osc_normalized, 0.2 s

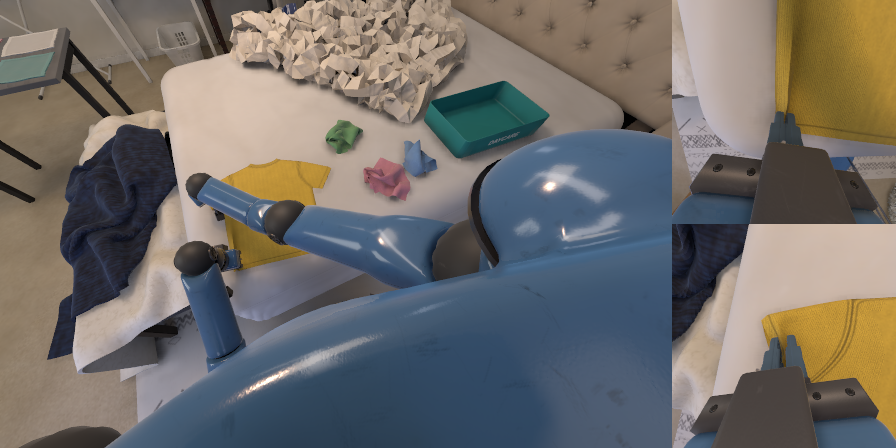R 728 166 11, 56 17 -81, 29 -96 0, 11. L 428 153 14, 25 -6 -97, -23 -97 0, 3. Base. Camera 86 -29 691, 42 -21 -88, -45 -89 0

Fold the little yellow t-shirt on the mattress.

[0.004, -0.009, -0.001, 0.004, -0.014, 0.001, 0.83, 0.000, 0.000, 0.000, 0.000, 0.000, 0.000, 0.94, 0.000, 0.000, 0.000]
